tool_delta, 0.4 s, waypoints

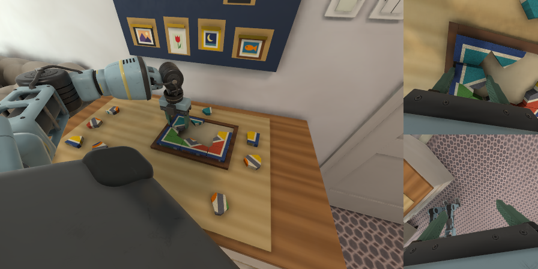R 489 144 -210, 0 100 0, 73 0 -68, 110. L -99 434 491, 1 100 1, 95 0 -32, 67. Base. Head 43 46. Camera 477, 0 71 70, 100 0 0

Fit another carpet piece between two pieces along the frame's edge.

L501491507500500500498 B500500500
